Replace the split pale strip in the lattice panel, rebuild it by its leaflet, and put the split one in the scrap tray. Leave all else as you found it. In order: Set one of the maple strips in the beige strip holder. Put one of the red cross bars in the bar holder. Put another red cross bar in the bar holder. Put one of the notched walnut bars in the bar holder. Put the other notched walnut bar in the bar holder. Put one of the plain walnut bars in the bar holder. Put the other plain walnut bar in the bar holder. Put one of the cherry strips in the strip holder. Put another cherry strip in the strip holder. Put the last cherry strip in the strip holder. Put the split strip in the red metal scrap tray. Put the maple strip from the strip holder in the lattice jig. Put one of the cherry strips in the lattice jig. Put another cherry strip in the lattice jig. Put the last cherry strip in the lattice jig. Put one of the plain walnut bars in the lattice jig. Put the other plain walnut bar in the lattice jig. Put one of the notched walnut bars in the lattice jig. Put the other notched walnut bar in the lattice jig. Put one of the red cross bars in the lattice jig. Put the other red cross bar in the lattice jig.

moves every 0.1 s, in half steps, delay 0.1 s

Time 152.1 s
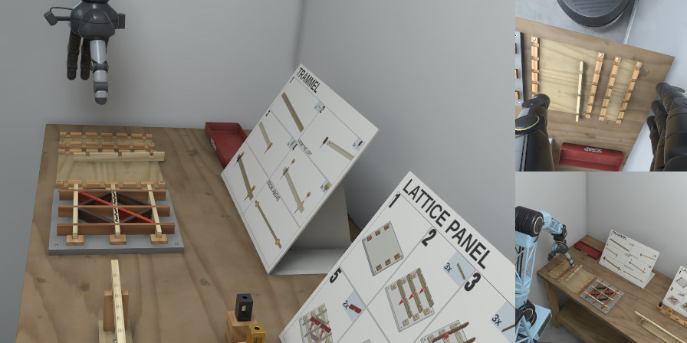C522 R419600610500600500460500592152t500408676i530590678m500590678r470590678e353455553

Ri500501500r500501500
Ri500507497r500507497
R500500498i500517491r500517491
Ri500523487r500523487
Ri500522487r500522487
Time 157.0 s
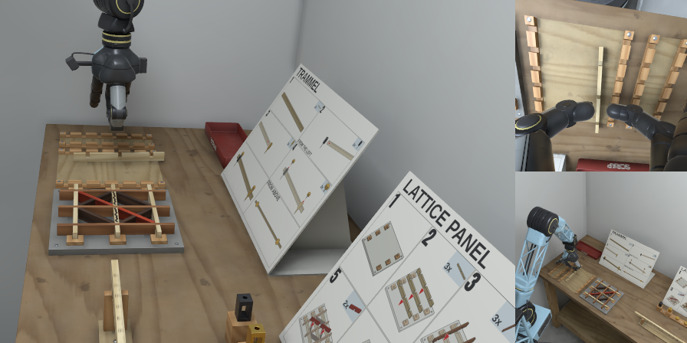C522 R434621600500600500469500595016t500479658i530625657m500518660r470625657e373465554

R502514498
R502514500
R502512500
R500512500
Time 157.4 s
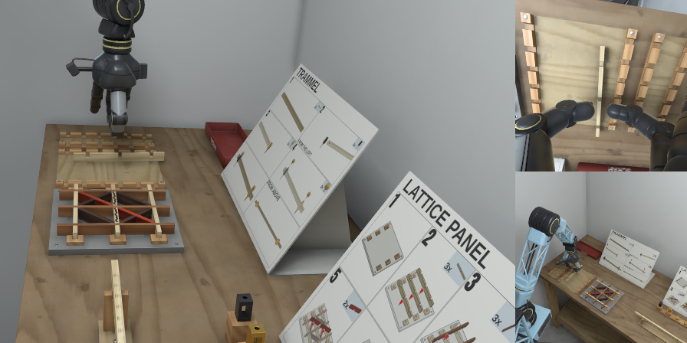C522 R434625600500600500468500595016t500479658i530624658m500518660r470624658e375466555

R500510498
R500510498
hold
hold
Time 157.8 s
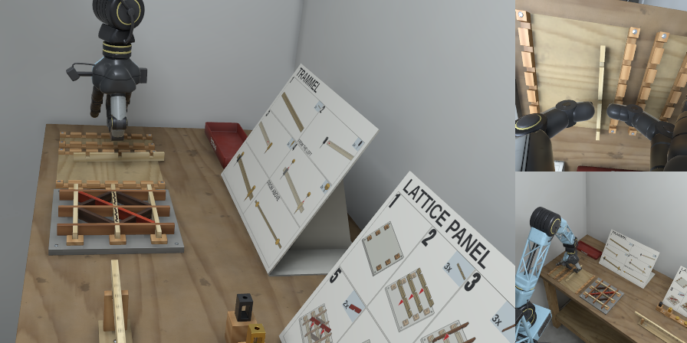C522 R434627599500600500468500595016t500479658i530624658m500518660r470623658e377467556

hold
R500512500
R500524502
R500534502500502502500
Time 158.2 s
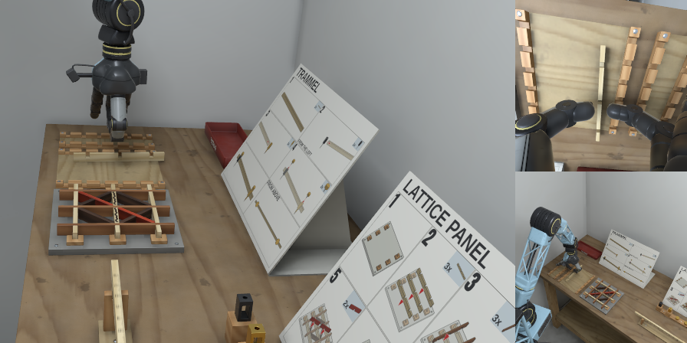C522 R434628599500600500469500595016t500479658i530624658m500518660r470623658e377468556

R500534500
R500534500
R500528500
R500516500
